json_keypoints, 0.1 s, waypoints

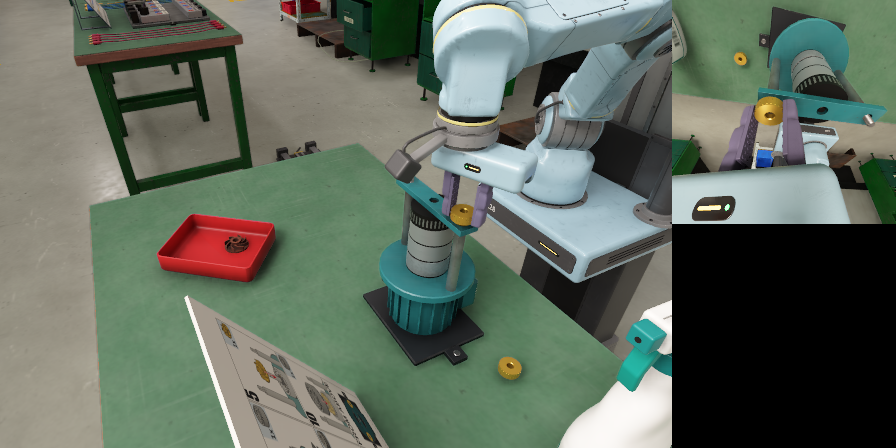R 583 269 1059, 0 0 -100, 40 -92 -1, 27. Camera 901 626 1364, -33 -74 -58, -90 43 -2
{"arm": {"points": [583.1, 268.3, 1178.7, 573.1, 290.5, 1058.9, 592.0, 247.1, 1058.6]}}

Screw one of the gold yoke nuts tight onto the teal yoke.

{"arm": {"points": [575.5, 267.2, 1178.7, 577.2, 277.0, 1058.7, 572.9, 257.2, 1058.7]}}
